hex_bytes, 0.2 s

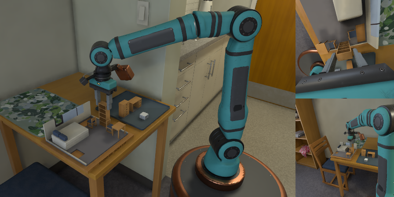R -161 517 881, 0 100 0, -83 0 56, 52. Camera 1395, 2 48 88, 100 -5 0

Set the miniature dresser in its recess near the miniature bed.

7F8804609800800800873
